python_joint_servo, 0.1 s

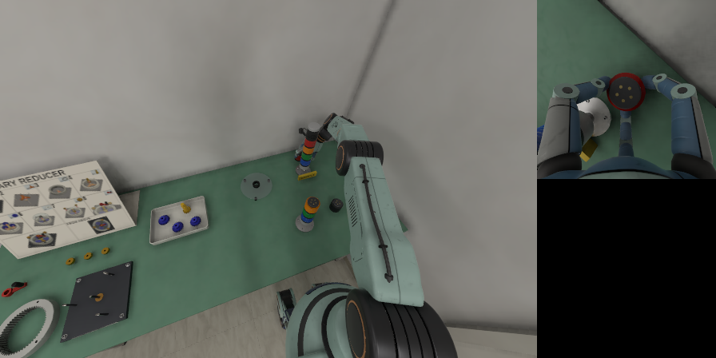R joints 16 74 37 33 64 39, 690 -90 28, 17 43 -89, 36 -86 -35, 46, tips 0 -32 146, 28 16 146, -26 13 145. Torso joints 286. Base. Camera 44 198 748, 58 -10 -81, -17 -99 0
arm.servo_j([0.285, 1.289, 0.639, 0.580, 1.122, 0.687])
arm.gripper.move(0.046)
arm.move_thumb(0.000, -0.032, 0.146)
arm.move_index(0.028, 0.016, 0.146)
arm.move_middle(-0.026, 0.013, 0.145)
torso.move(0.286)
base.move(0.000, 0.000, 0.000)

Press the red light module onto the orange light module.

arm.servo_j([0.285, 1.294, 0.633, 0.581, 1.124, 0.688])
arm.gripper.move(0.031)
arm.move_thumb(0.000, -0.008, 0.135)
arm.move_index(-0.003, -0.001, 0.129)
arm.move_middle(0.002, 0.000, 0.131)
